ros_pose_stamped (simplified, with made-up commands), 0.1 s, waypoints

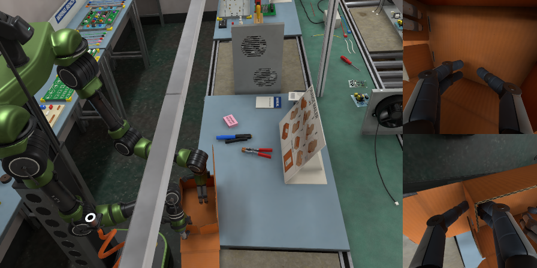R 475 -110 39, 13 24 -96, -5 97 24, 0, tips 0 -9 145, 12 5 147, -12 8 147. L 531 42 53, 5 -38 -92, -13 91 -38, 24, tips 0 21 146, 12 -20 147, -12 -20 147. Base. Camera 751 -872 1342, -15 71 -69, 99 10 -11
right_pose: {position: {x: 0.4749, y: -0.1099, z: 0.0387}, orientation: {x: -0.017, y: 0.990, z: 0.122, w: 0.068}}
right_gripper: {position: 0.0000}
right_thumb: {thumb_x: 0.0000, thumb_y: -0.0087, thumb_z: 0.1454}
right_index: {index_x: 0.0115, index_y: 0.0053, index_z: 0.1469}
right_middle: {middle_x: -0.0115, middle_y: 0.0079, middle_z: 0.1469}
left_pose: {position: {x: 0.5305, y: 0.0422, z: 0.0532}, orientation: {x: -0.071, y: 0.978, z: -0.194, w: 0.014}}
left_gripper: {position: 0.0240}
left_thumb: {thumb_x: 0.0000, thumb_y: 0.0215, thumb_z: 0.1457}
left_index: {index_x: 0.0115, index_y: -0.0197, index_z: 0.1466}
left_middle: {middle_x: -0.0115, middle_y: -0.0196, middle_z: 0.1467}
base: {forward: 0.0000, left: 0.0000, turn_left: 0.000}

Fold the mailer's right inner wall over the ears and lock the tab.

right_pose: {position: {x: 0.4593, y: -0.1045, z: 0.0386}, orientation: {x: 0.024, y: 0.990, z: 0.119, w: 0.072}}
right_thumb: {thumb_x: 0.0000, thumb_y: 0.0012, thumb_z: 0.1414}
right_index: {index_x: 0.0115, index_y: -0.0055, index_z: 0.1415}
right_middle: {middle_x: -0.0115, middle_y: 0.0005, middle_z: 0.1436}
left_pose: {position: {x: 0.5311, y: 0.0427, z: 0.0533}, orientation: {x: -0.072, y: 0.978, z: -0.193, w: 0.014}}
left_gripper: {position: 0.0241}
left_thumb: {thumb_x: 0.0000, thumb_y: 0.0215, thumb_z: 0.1456}
left_index: {index_x: 0.0115, index_y: -0.0195, index_z: 0.1468}
left_middle: {middle_x: -0.0115, middle_y: -0.0197, middle_z: 0.1467}
base: {forward: 0.0001, left: -0.0003, turn_left: -0.001}
